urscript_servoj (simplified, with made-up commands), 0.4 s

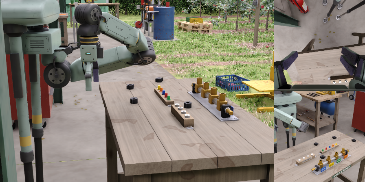R joints -3 101 51 123 57 114 49, 388 -271 194, 0 0 -100, 0 100 0, 120. Torso joints 606. Base. Camera 532 -1570 518, 1 97 -26, 100 -1 -1
servoj([-0.0489, 1.7637, 0.8977, 2.1438, 1.0000, 1.9940, 0.8534])
rq_move(0)
set_torso([0.606])
set_base([0.000, 0.000, 0.0000])

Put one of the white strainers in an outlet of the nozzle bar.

servoj([-0.0445, 1.7673, 0.8997, 2.1424, 0.9996, 1.9928, 0.8500])
set_base([0.053, 0.042, -0.0003])
